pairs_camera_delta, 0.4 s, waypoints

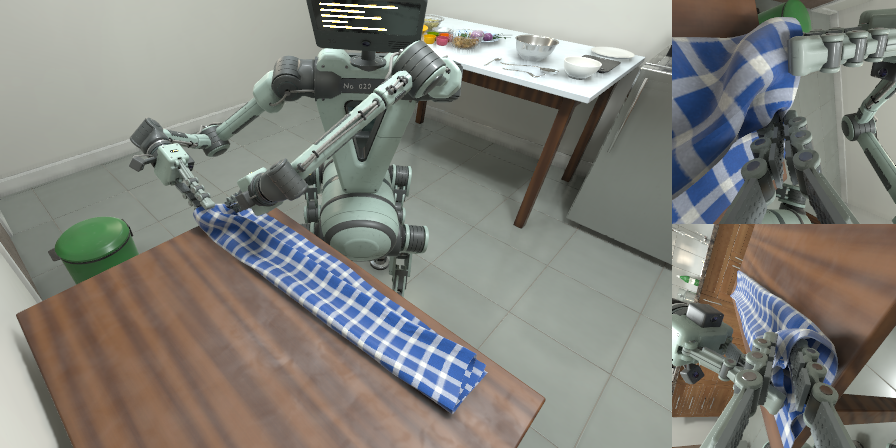R -292 -40 863, 65 71 -26, -43 63 65, 16. L -238 -46 904, -61 14 78, -46 -87 -20, 2. Camera 1339, 2 -77 -63

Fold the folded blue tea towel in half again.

R: position x=+12 y=-3 z=+4 grip=+12 | L: position x=+0 y=+0 z=+0 rotation rx=+0.0 ry=+0.0 rz=+0.0 grip=-1
